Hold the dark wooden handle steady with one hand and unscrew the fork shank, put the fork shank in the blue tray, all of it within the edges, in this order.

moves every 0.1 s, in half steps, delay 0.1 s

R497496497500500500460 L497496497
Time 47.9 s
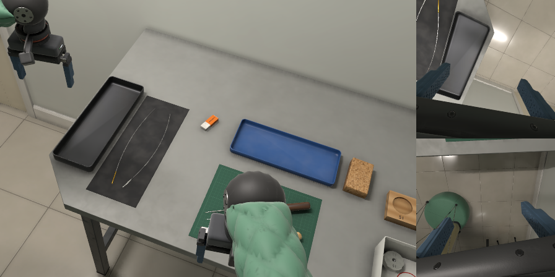C551 R528688331500600500599500484110e528603208 L418694447500600500401500516110e295654418

R500500503500502500460
R506506511500508500460
R518516527501516499460
R529528544501526499478
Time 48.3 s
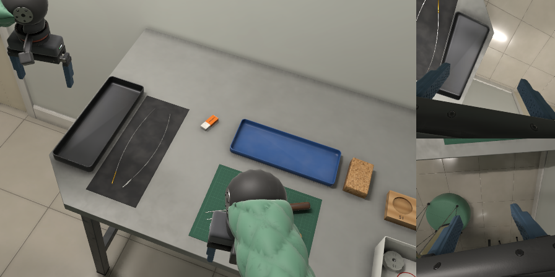C551 R530690334500600500598500478059e530602211 L418694447500600500401500516110e296654418

R541538561501534499500
R546544572501540499500
R549548575501544499500e549516601
R549548575503544497500e545520599
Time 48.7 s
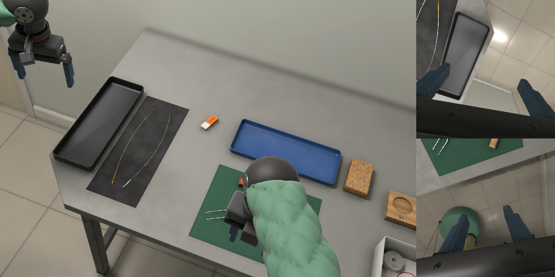C551 R538698347500600500589500455056e537604224 L418695447500600500401500516110e296654418

R550548577503544497500e546528601
R550546577503542497500
R552546575503544497500
R550548577503544497500 L499498499
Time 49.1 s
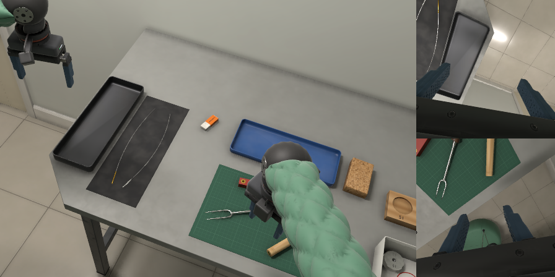C551 R552711367502600500566499425056e547610248 L418694447500600500401500516110e295654418

R548546574503542497500e541558587
R545542568503540497500
R542538562503536497500
R541536564503536497500e524550581
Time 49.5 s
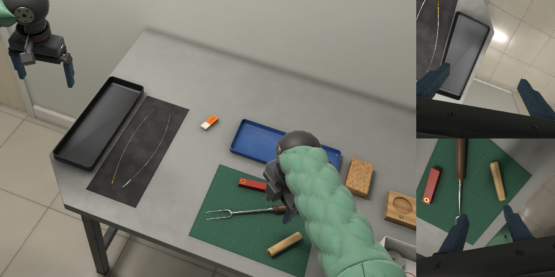C551 R562722382503600500541499409056e553618264 L418694447500600500401500516110e295653418

R538534561503534497500e529572569
R538534555503532497500e521558567
R534528545504528499500e504522572
R522516534503520497500e495502564
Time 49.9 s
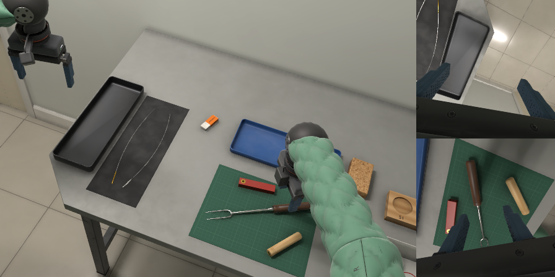C551 R570729393504600500521499402056e557628273 L418695447500600500401500516110e295653418

R511508523501512499500e495502552
R504500510501506499500
hold
hold
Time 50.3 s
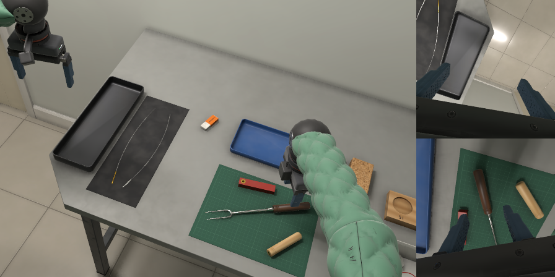C551 R573732398505600500512500401056e556627280 L418694447500600500401500516110e295653418

R497496497
hold
hold
hold
R497490494
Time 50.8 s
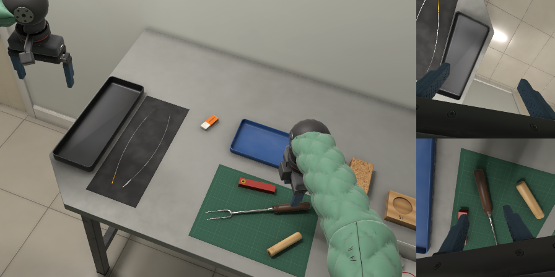C551 R572732398505600501512500401056e556627280 L418694447500600500401500516110e295653418

hold
R497492494
hold
hold
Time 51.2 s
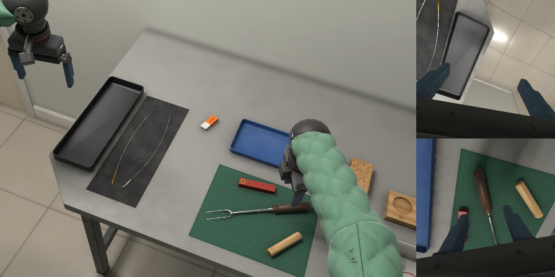C551 R572731397505600501512500401056e556627279 L418694447500600500401500516110e295653418

R501504499500500500484
R508512500
R518528502
R528540503
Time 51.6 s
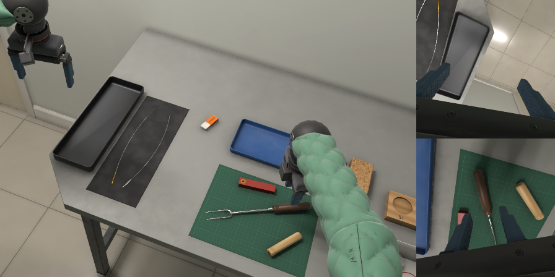C551 R573733398505600501512500401040e556628280 L418694447500600500401500516110e295653418

R533548502
R531548503500498500500
R523542503
R514536500
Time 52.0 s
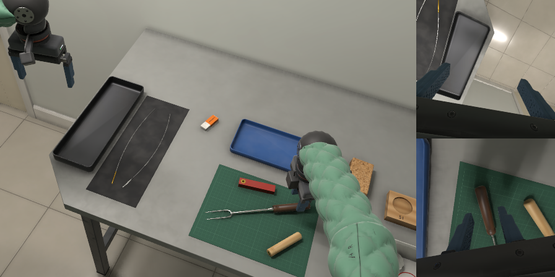C551 R581745399505600500513500401040e558634286 L418694447500600500401500516110e295653418

R504528499
R500520497
R500512497
R499506499
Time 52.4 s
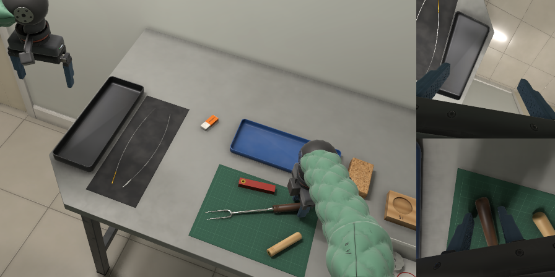C551 R582751399505600500513500401040e558636288 L418694447500600500401500516110e295653418

hold
hold
R499494496501500499460
hold
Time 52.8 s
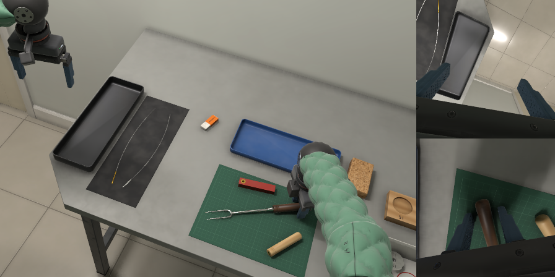C551 R582753400505600500513500401040e558637288 L418694447500600500401500516110e295653418

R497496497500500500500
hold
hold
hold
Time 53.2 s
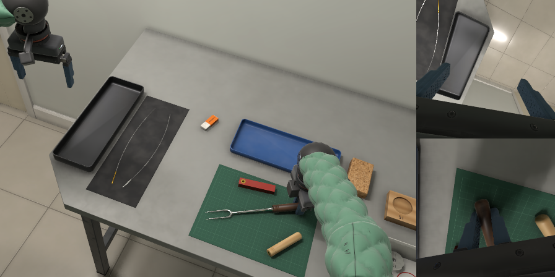C551 R582753400505600501513500401018e558637288 L418694447500600500401500516110e295653418

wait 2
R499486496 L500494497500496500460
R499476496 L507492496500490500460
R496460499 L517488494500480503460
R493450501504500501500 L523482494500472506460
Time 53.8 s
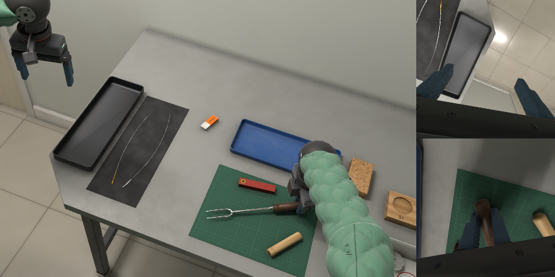C551 R582749399505600501513500401018e558636286 L420694447499600500400499508078e298652418

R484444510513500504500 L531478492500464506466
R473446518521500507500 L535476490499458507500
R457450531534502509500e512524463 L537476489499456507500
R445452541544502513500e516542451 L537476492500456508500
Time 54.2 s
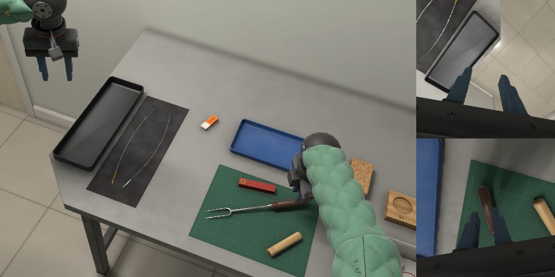C551 R577738404501599517512517402004e560638276 L428689445494600497403493478044e308648418

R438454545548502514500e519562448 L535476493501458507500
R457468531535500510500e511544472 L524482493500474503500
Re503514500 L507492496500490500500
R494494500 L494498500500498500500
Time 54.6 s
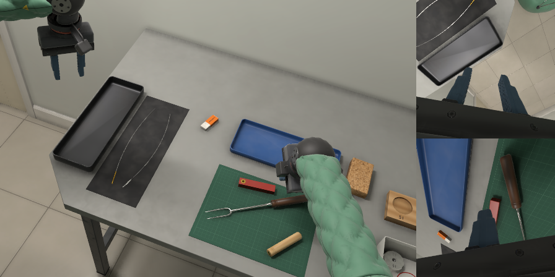C551 R569733411494592540510540409000e563647267 L434686444491600496409490459044e315645417

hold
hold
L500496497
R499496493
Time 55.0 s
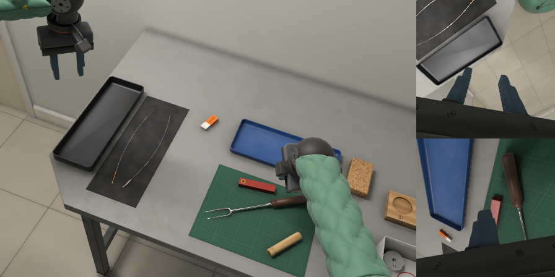C551 R568733411494592540510540409000e563647267 L433686445491600496409490459044e315645417

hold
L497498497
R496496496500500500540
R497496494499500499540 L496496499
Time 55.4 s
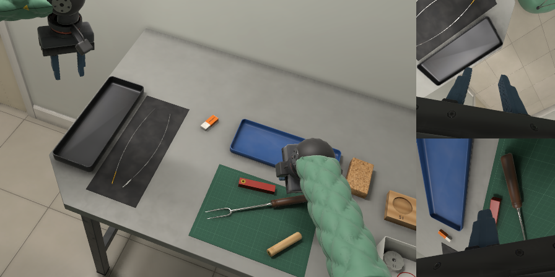C551 R568733411494592540510540409000e563647267 L433686445491600496409490459044e315645417

R499496493496500499540
R501498490490498496540
R503500486486496494520
R503502480479494493500
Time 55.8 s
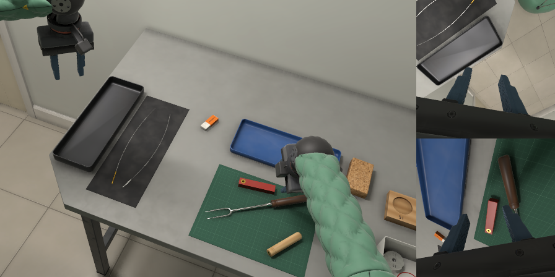C551 R569733410495594535512535407056e562645268 L433686445491600496409490459044e315645417

R504504476472494491500
R506502477470494490500
R506504477473494490500
R504502479477494491500
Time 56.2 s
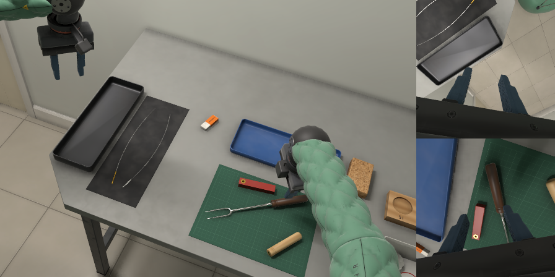C551 R570735406500599516518515403056e559635277 L433686445491600496409490459044e315645417

R504500482479496493500
R503498486484498496500
R500496492492498497500
R500498492494498497500
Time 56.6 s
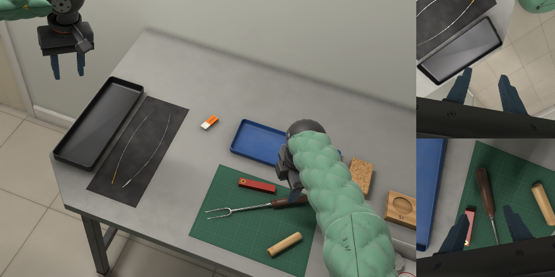C551 R572736403504600503521502402056e556629285 L433686445491600496409490459044e315645417

R499496496
hold
hold
R500496497501500499484
R506502497
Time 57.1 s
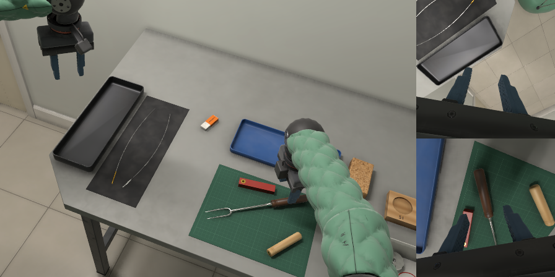C551 R572736403505600501522500402056e556628286 L433686445491600496409490459044e315645417

R514512500
R527526504501502501500
R538538504
R537542503
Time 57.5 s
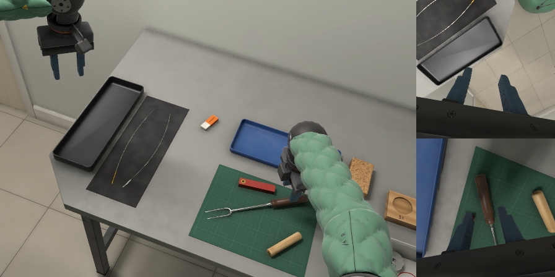C551 R575740404505600502521501402040e556630288 L433686445491600496409490459044e315645417

R527538504
R514532500
R503524497
R500514497
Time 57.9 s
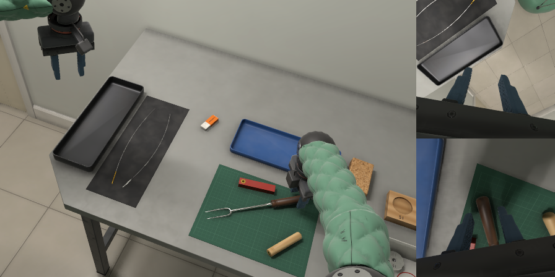C551 R582750405505600501521500402040e557636292 L433686445491600496409490459044e315645417

R499508499
hold
L499498499
R497494497500500500460
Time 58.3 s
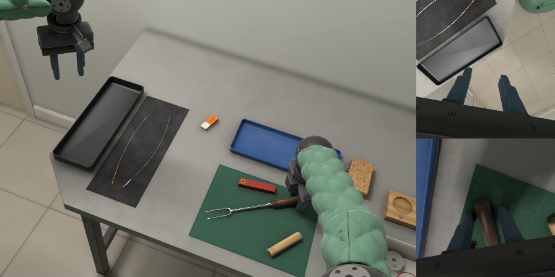C551 R582753405505600502521501402040e557636293 L433686445491600496409490459044e315645417

hold
hold
hold
hold
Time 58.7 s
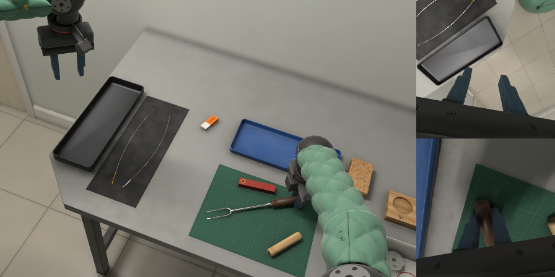C551 R582752405505600502521501402019e557636293 L433686445491600496409490459044e315645417

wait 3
R499488496 L500496497500498500500
R497478497 L504494496500494500500
R496462499 L509490494500486503500
R493450501503502500500 L514486494500480503500
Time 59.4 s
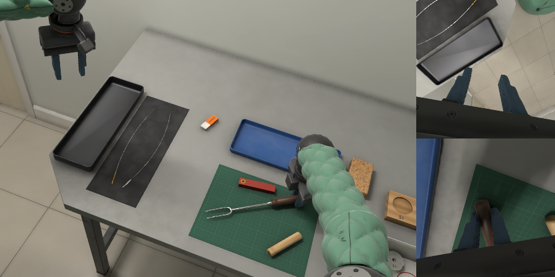C551 R582750405505600502521501402018e557636292 L434686444491599495411490456044e316644417

R484448510510504504500 L518484493500476503500
R470450521518508510500 L521484493499474504500e550476490
R453454535527512516500 L524482493500472506500e555460485
R440458548535516519500 L526480492501472504500e554470486
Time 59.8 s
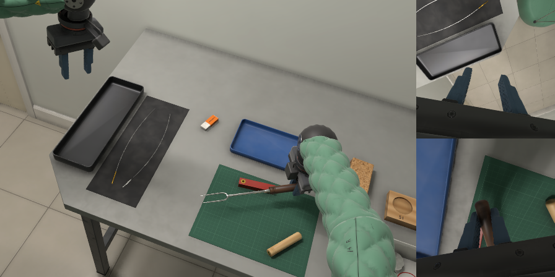C551 R577740409501599511516511402018e558635287 L439683444488599493421486440044e321641416

R432464553541518521500 L524482493500472503500e550490490
R429462559545518523500 L523484494499472504500
R428460560547518524500 L523482494499470504500
R428460558547518524500 L524482493500472506500
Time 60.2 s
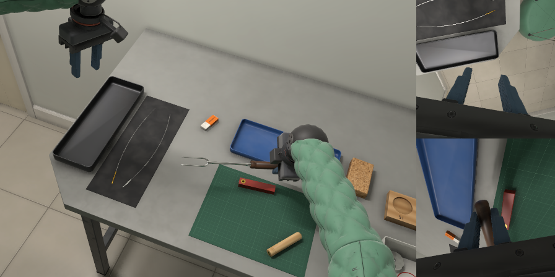C551 R563733421489591541500541409018e561641278 L445680443487599490436483425044e329634413

R429460556547518524500 L523482492500472506500
R432458553547518521500 L524484490500472503500
R435456548548514520500 L523484494500472503500
R438454542548512517500 L521484493500472506500
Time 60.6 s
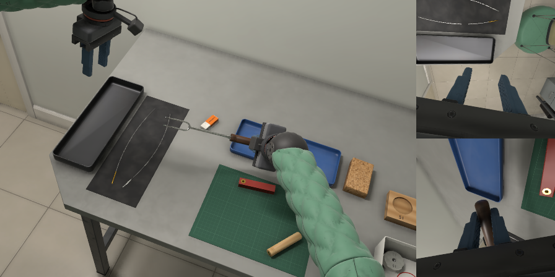C551 R549725434483569570479567429018e562647274 L451677441486598486454481413044e336632411

R442456535545510514500e494482528 L523484492500472506500
R442454532545506512500e480436554 L523484492500476503500
R445450529547506507500e468414573 L521484493500474503500
R443448525549504505500e477454568 L520482494500472503500
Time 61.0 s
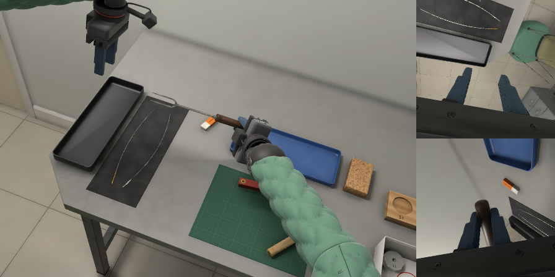C551 R537714443483536592467586460018e558632281 L457674440485597483476479405044e344630409

R446450519552504502500e495508549 L524482493500472506500
R453448512554502500500e510544535 L528484492500472506500
R458444508555502499500e511552537 L528484489499472504500
R455442505555500499500e508550545 L526482492500472503500
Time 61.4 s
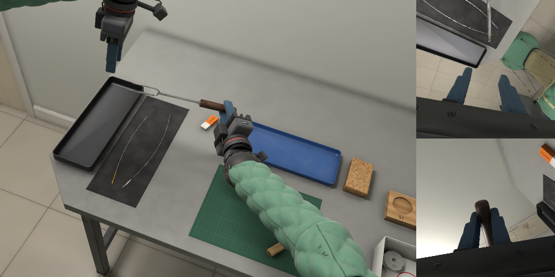C551 R528705447485503599466594492018e557632287 L462671439486597479495478403044e350629407

R453442504552500496500 L521482493501472504500
R455442503552500496500 L521482493500472506500
R462452501545500497500 L521484493499472504500
R470462501537498497500 L523488492500474503500
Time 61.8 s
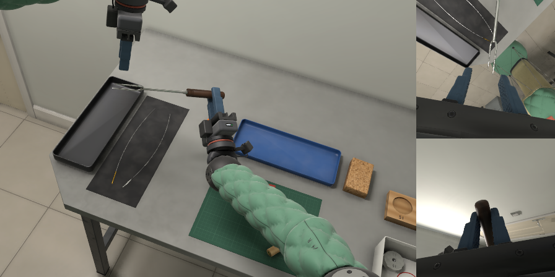C551 R518693448485464592469590531018e558642297 L469667438487596475519478404044e358628403

R479472498527498496500 L517498489500478503500
R486480497517500497500 L510510487500484503500
R492486497508500500500 L502526484501490501500
L496536484
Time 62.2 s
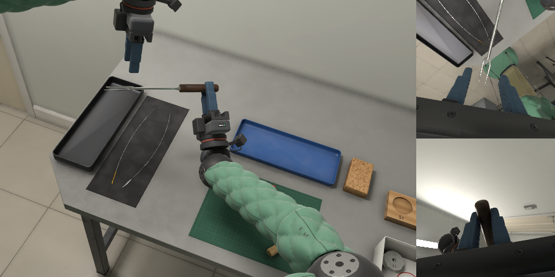C551 R516689448484452586470585543018e557643301 L472669436488596474531479407044e360628402

R496496499 L493534487
L494522491
L496510496
hold
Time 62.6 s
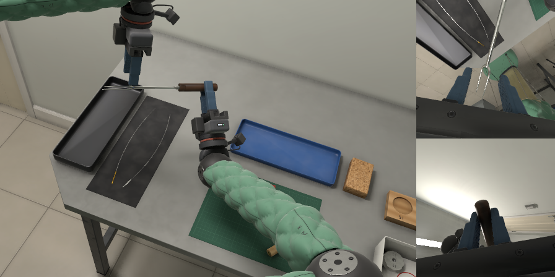C551 R515689449484451586470585543018e557644301 L471676434488596474532479408044e357631404

L497498497
hold
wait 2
L494496497
L493494496
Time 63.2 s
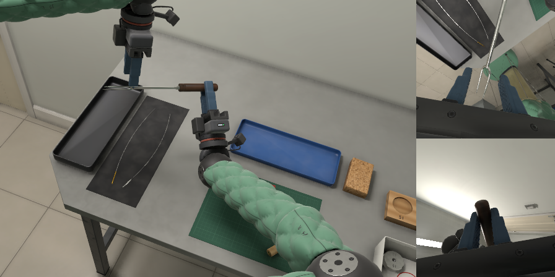C551 R515689449484451586470585543018e557644301 L471676434489596474532479408044e357631405

R497496500
hold
hold
hold
L500506494517504506494
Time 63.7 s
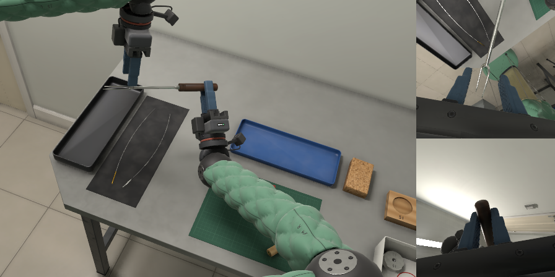C551 R515689449484451586470585543018e557644302 L471676434489596474532479408044e357631405

L501516493541508513500
R499494496 L499524493565514520500e536440459
L492528497580516525488
L490524501572514522500
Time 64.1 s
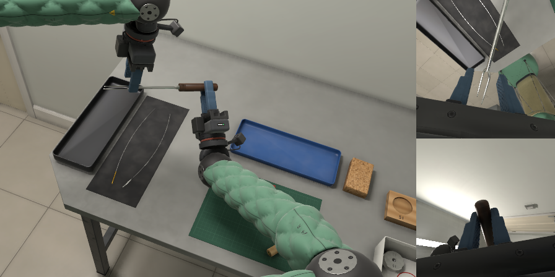C551 R515689449484451586470585543018e557644301 L471681434477597510525515404028e360617397

L490516507554512514474
L491508508530506507500
L494500503
hold
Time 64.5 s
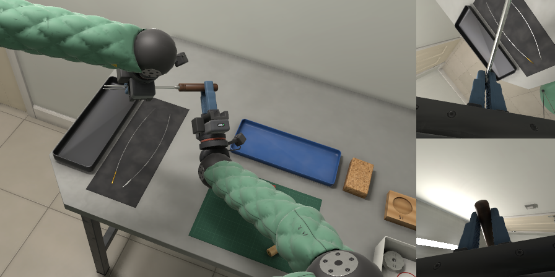C551 R515689449484451586470585543018e557644302 L470684435470586542516548414004e362611393

hold
R499494496 L497496494492498497500
L497498494482496496500
L499500496473494493500
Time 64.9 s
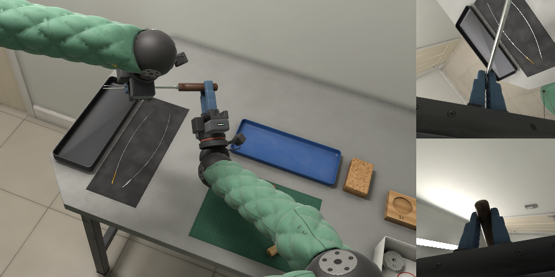C551 R515689449484451586470585543018e557644302 L470684435470587540517546413004e362611393

R497496500501500501500 L499500496468492490500
L497500494462492487500
L499498493458492486500
L500498492455490486500
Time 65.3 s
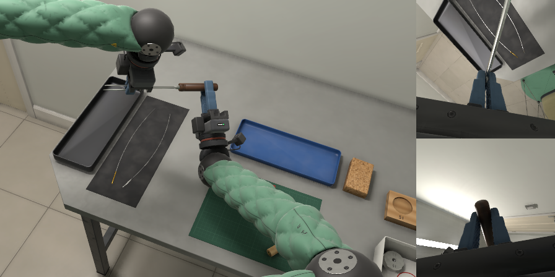C551 R515689449484451586470585543018e557644302 L470685434476596513524519405004e358621400

L500498492452490486500
L500498489436486481500
L501496487421482477500
L503496489411482473500
